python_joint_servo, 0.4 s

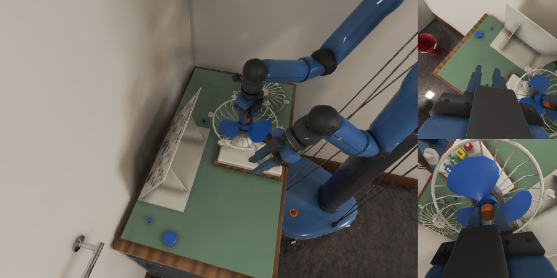R joints -42 31 80 0 -111 -105, 473 138 1057, 0 0 -100, 55 84 0, 31. L joints 27 -10 144 0 -93 0, 410 385 1147, 57 29 -77, 45 -89 0, 28. Torso joints 827. Base. Camera 453 770 1806, 14 -55 -82, -97 -26 0
right.servo_j([-0.734, 0.545, 1.396, 0.000, -1.944, -1.828])
right.gripper.move(0.031)
left.servo_j([0.477, -0.182, 2.509, 0.004, -1.628, -0.002])
left.gripper.move(0.028)
torso.move(0.827)
base.move(0.000, 0.000, 0.000)

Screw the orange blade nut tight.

right.servo_j([-0.733, 0.546, 1.399, 0.002, -1.947, -0.880])
right.gripper.move(0.000)
left.servo_j([0.477, -0.183, 2.509, 0.005, -1.627, -0.002])
